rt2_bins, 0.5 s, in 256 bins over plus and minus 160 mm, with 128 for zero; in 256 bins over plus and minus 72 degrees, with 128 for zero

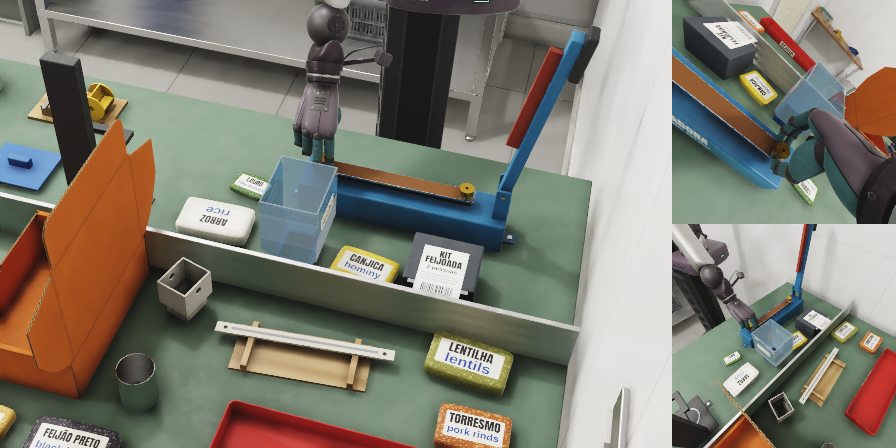R 553 -224 921, 1 1 -100, 99 -14 1, 29, tips 15 25 125, 24 69 126, 6 69 126, -10 41 65, -21 38 58. Base. Camera 1843 -239 2055, -70 2 -71, -1 100 4

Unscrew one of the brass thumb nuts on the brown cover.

0 129 127 129 127 128 70 176 128 128 128 128 128 128 128 128 128 128 128 128 128 128 128 128 128 128
